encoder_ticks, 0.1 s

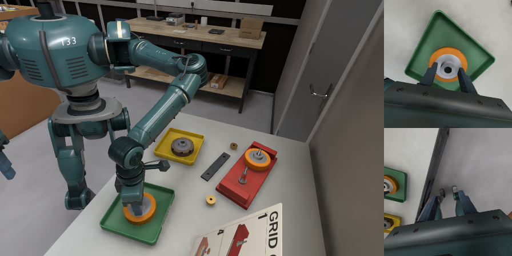R joints 115 26 -112 98 -69 78 -114, 453 -88 206, 0 -1 -100, 0 -100 1, 51. L joints 91 40 -111 91 -90 71 133, 494 213 48, 0 2 -100, 99 -13 0, 50. Torso joints 434. Base. Camera 837 263 583, -76 22 -61, 25 97 4
3355,2340,775,3163,1261,2930,747,51,3088,2506,787,3084,1026,2852,3560,50,434,0,0,2048

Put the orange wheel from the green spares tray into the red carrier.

3355,2341,775,3163,1261,2930,747,51,3085,2505,786,3082,1024,2848,3561,50,434,0,0,2048
